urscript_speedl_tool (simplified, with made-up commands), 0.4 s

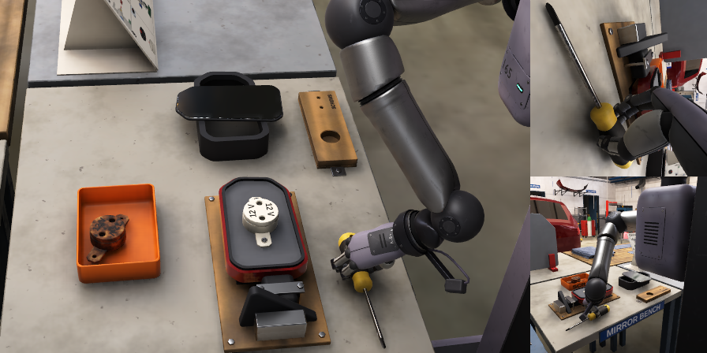R 193 951 861, -9 90 43, -98 0 -20, 23, tips 13 20 104, 20 56 105, 6 57 105, -8 34 51. Base. Camera 969, 4 67 74, 100 -6 0

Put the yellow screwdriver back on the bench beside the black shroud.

speedl(in_tool([-0.006, 0.000, -0.017, 0.00, 0.00, 0.00]), a=5)
rq_move(229)
set_thumb([0.000, 0.000, 0.000])
set_index([0.000, 0.000, 0.000])
set_middle([0.000, 0.000, 0.000])
set_ring([0.000, 0.003, -0.009])
set_base([0.000, 0.000, 0.000])
